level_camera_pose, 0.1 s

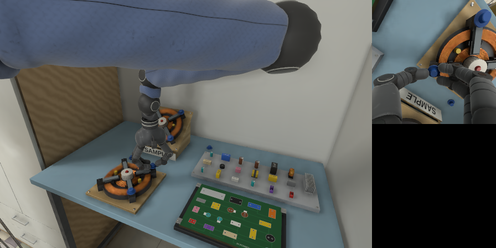R -125 517 685, -1 100 1, -97 -1 -24, 17, tips 0 -22 159, 15 18 160, -15 16 160. Base. Camera 583, 1 44 90, 100 -1 0
R469629421499600501403499476017t500500500i500500500m500500500 B500500500

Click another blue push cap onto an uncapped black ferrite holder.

R469630421499600500403499476002t500507497i500494498m500495498
